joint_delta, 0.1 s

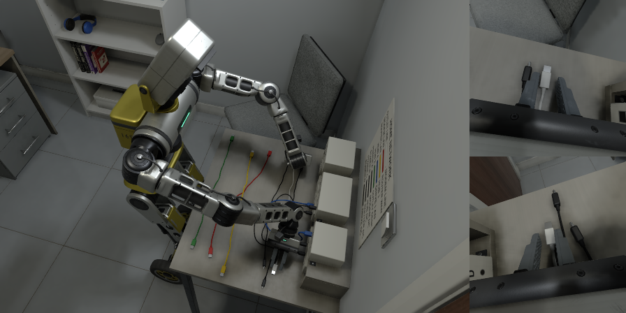R joints 73 5 -117 44 -113 92 -38, 524 -237 19, -4 -71 -70, -100 5 0, 23. L joints 77 16 -125 60 -111 87 -33, 505 291 16, -1 71 -71, 100 1 0, 28. Torso joints 422. Base. Camera 502 -746 1285, -17 59 -79, 96 29 1

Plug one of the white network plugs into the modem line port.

R494493499484500497494500 L499501500499501497498501
